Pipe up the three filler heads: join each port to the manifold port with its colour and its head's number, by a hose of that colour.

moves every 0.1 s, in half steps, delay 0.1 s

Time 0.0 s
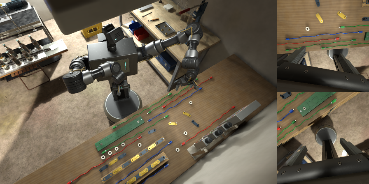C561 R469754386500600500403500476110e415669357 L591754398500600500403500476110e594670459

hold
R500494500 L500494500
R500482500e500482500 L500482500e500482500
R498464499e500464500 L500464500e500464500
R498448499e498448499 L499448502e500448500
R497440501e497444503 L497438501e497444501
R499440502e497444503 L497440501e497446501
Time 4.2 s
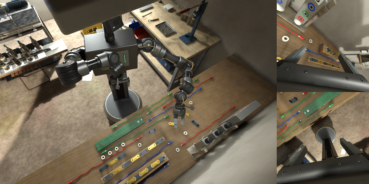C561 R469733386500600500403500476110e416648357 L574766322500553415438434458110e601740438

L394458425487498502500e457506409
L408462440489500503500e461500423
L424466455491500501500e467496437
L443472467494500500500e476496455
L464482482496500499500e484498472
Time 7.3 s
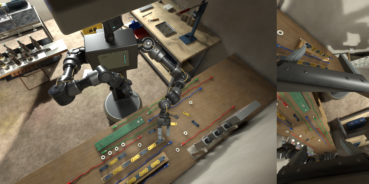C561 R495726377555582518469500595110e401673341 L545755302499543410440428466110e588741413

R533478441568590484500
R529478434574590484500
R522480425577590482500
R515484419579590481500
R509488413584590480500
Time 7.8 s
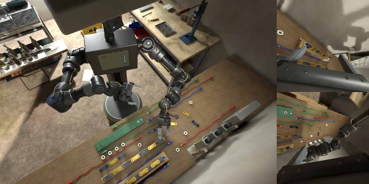C561 R502721362576564511533447578110e393688337 L545755302499543410440428466110e588741413

R502490406589588478500
R493496401591588476500
R484502397592586474500
R477506394593584473500e455562505
R467512393591580470500e453562508
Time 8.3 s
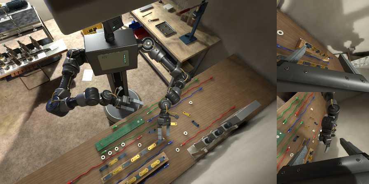C561 R501720340588547492546412491110e383705336 L545755302499543410440428466110e588741413

R458518393590578468500e450558512
R451524395589576465500e453558515
R445530397585576462500e455556517
R437536400584574461500e459556518
R431538405578570460500e460552521
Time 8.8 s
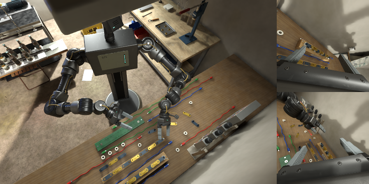C561 R490725315587537466494441419110e372718339 L545755302499543410440428466110e588741413

R428542410574568458500e462546521
R424544415570566457500e459544523
R422544421566564458500e464540522
R420546429559560458500e463538524
R421546437555558459500e466534523
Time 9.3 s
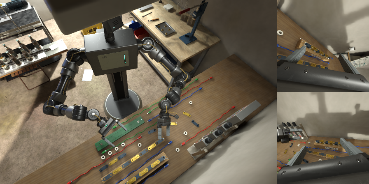C561 R473735295574536443439503421110e362729344 L545754302499543410440428466110e588741413

R419546443549556459500e465534525
R423544451544552461500e470528522
R426542456539548464500e473524521
R430538461534544467500e475520519
R435536467529542469500e478518518
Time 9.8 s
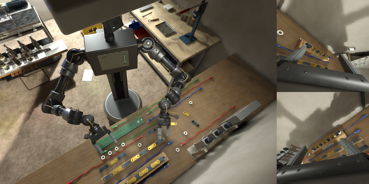C561 R455746283559539429421549462110e355736349 L545755302499543410440428466110e588741413

R441532473525536474500
R448528479520532477500
R455524484517528480500
R462520486514524483500e486508510
R472514489511518487500e487502507
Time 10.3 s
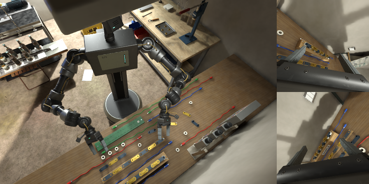C561 R442753277546542422427568493110e350741353 L545755302499543410440428466110e588741413

R481510494507512492500
R490506497504506495500
R496502499
hold
hold
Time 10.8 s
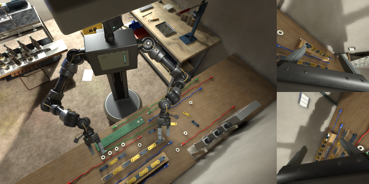C561 R439755276543543420431572501110e349741354 L545755302499543410440428466110e588741413

hold
B500500498
B500500493
B500500485
B500500476
R496500501 L496500499 B500500468
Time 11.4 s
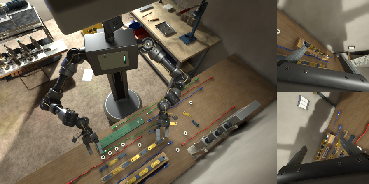C561 R434755276541543419431572503110e347741356 L541755300497543410439428468110e587741410

B500500460
R496500501 L496500499 B500500453
B500500447
L497498501 B500500441
R497500501 L497498501 B500500435
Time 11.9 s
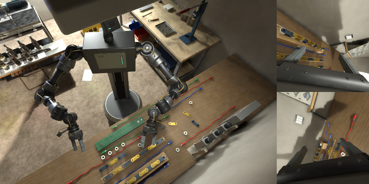C561 R404755281528543414432572514110e332741372 L514755287483543411434428478110e578741391

L497498501499502502500 B500500430
B500500425
R497498501 L498500499 B500500421
B500500417
B500500414
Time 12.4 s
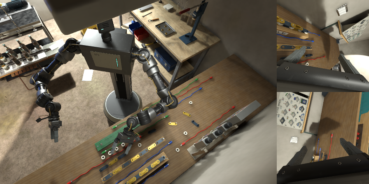C561 R358755299504543410438572531110e313741404 L466755276459543419431427496110e556741361

B500500413
R499500502 L499498502 B500500412
R499500502500502500500 L499498502498500499500 B500500411
B500500411
B500500411
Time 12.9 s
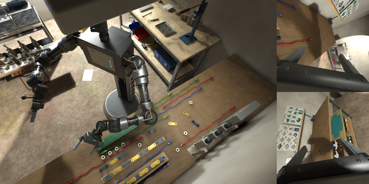C561 R312755335476543413451572549110e301741449 L407755280436542435433427518110e519741333

B500500413
B500500416
R502498501 B500500419
B500500422
B500500427
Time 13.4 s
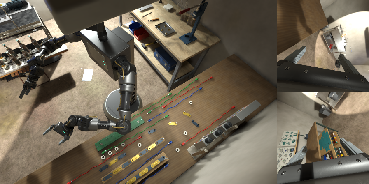C561 R280755382451543424468572561110e304741494 L354755301420542457442428537110e477742318

L504500499 B500500431
B500500437
R501500498 B500500444
B500500450
B500500457
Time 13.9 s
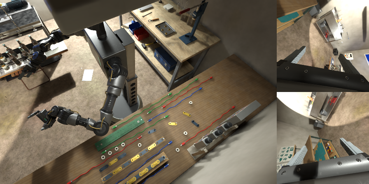C561 R266755422435543437483572567110e315741527 L320755327412542476452428549110e442742315

B500500464
R503498499 L503498499 B500500472
R503498497500498500500 L503498497 B500500479
B500500487
R501500496 L503500497500498500500 B499500494
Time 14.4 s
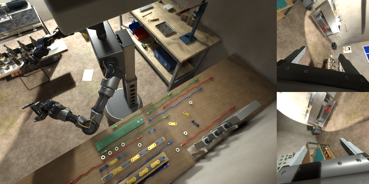C561 R263755442429543444490572568110e324741543 L307754341410542486457428554110e424741317

B494500499
B486500501
B475500501
B465500500
B455500500
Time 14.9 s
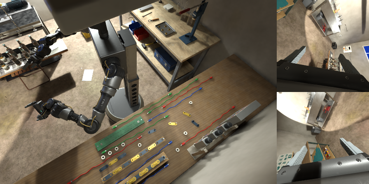C561 R268755445429543444490572569110e330741546 L312755344411543486457428554110e427741320

B447500500
B440500500
B436500500
R502498501 B432500500
B429500500
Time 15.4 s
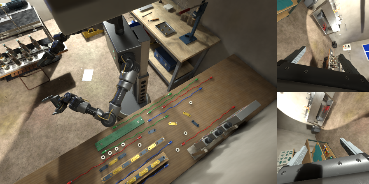C561 R296755457429543444490572568110e355741557 L339755356411542486457428554110e453742330

L500500500 B426500500
B427500500
B428500500
B431500500
B436500500
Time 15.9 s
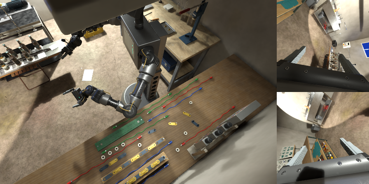C561 R330754472429543444490572568110e388741572 L373754371410542486457428554110e486742345

B443500500
B450500500
B458500500
B467500500
B477500500
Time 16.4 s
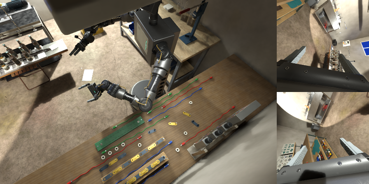C561 R354754482429542444490572568110e414741583 L398754381410542486457428554110e512742356

B488500500
B496500501
B501500505
B501500512
B501500520
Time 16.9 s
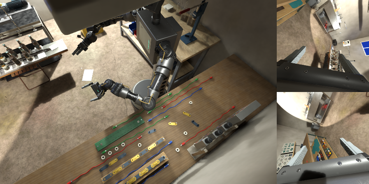C561 R358755482429543444489572568110e420741585 L402755382411542485457428554110e519742359

B501500526
R505496497 L507496498 B502500532
L503500497 B502500539
R499502496 B503500545
B503500550
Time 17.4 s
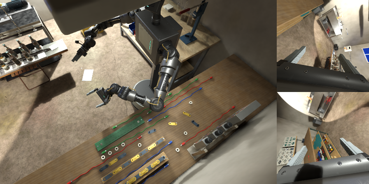C561 R361755462436543436482572567110e412741572 L416754367413542475451428549110e532741356

B504500556
R503498499 L503498499 B504500561
L503498499 B504500567
R501500498 B504500571
L503500499 B504500575
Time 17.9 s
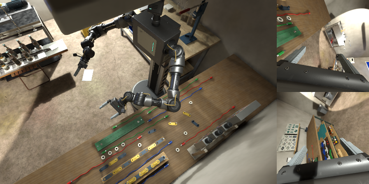C561 R372755423451543424468572561110e399741543 L446754341420542457442428537110e561741356

B505500577
R502498501 B505500582
R503498499 B505500585
B505501587
L502500501 B505501589
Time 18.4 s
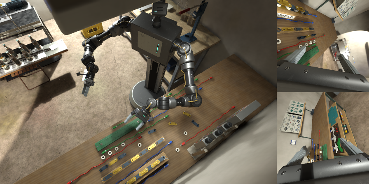C561 R400755376474543413452572550110e393741500 L494755319435542437434428519110e600741365

B505501590
B505501591
B506501592
B506501592
B506501589
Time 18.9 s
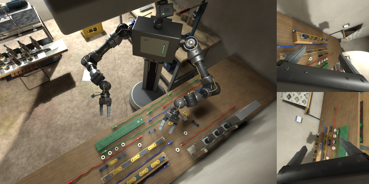C561 R447755335503543410439572532110e400741450 L554755311459542419431428497110e639741389

B505501588
B505501588
B505501586
B505501582
B504501579
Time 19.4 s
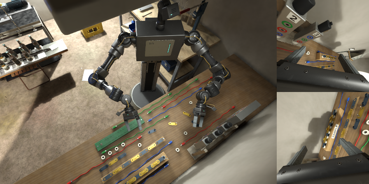C561 R501754312530543415432572512110e421741406 L610755322485542411435428476110e668741422

B504501575
B504501571
B504501567
R497500501 B504501563
B503500558
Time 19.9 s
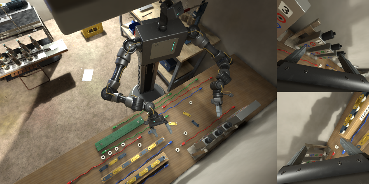C561 R550755306551543425431572494110e449741376 L653755344509542410443428461110e683741456

L498500499 B503500552
B502500547
R496498501 B502500541
L498498499 B502500535
B502500528
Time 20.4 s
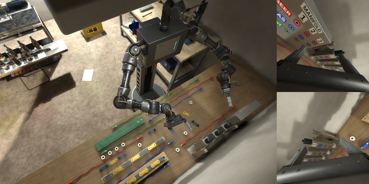C561 R582755310563543435433572482110e472741361 L677755364524542413451428452110e688742481

L499498497 B501500521
R498500499 L497500497 B500500514
R494500498 B500500509
hold
R498500499 L498500499
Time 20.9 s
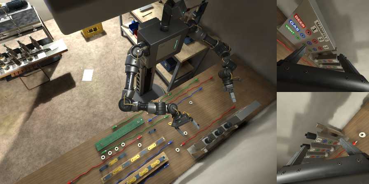C561 R592755312567543439434572478110e482741356 L684754372529542414454428449110e688742491

hold
hold
hold
hold
R506522487501508504486 L521522500503492499486
R513546473502518507465 L544548499508482496465
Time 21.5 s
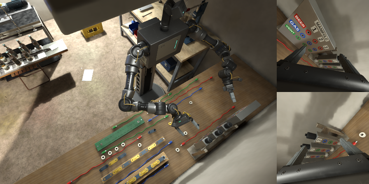C561 R592755312567543439434572479110e482741356 L684755372529542414454428449110e688742491

R521576459503530511500 L570576499512472495500
R526586450502536513460e573528508 L582588501513466493460e485522483
R526594452503538516470e583522509 L585596504514462494500e483520476
R523594455505538516472e589516509 L584596508516462495477e481516467
R517592467507538519500 L576592511522462496500e477516459
